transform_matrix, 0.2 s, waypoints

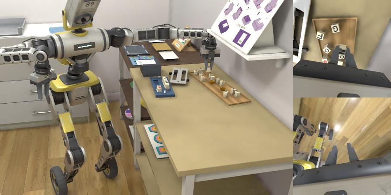R 270 -282 103, -12 -6 -99, 47 -88 0, 30. L 312 699 61, 0 0 -100, 45 89 0, 19. Base. Camera 1723 -636 792, -76 48 -44, 53 85 1
right matrix: 0.873 0.474 -0.118 0.270 0.470 -0.881 -0.060 -0.282 -0.132 -0.003 -0.991 0.103; gripper: 0.030
left matrix: -0.895 0.447 0.000 0.312 0.447 0.895 0.003 0.699 0.001 0.002 -1.000 0.061; gripper: 0.019
base: 0.000 0.000 0.000

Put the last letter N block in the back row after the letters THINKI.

right matrix: 0.873 0.474 -0.117 0.270 0.470 -0.881 -0.060 -0.282 -0.132 -0.003 -0.991 0.103
left matrix: -0.895 0.447 -0.002 0.287 0.447 0.895 0.000 0.671 0.001 -0.001 -1.000 0.074; gripper: 0.010
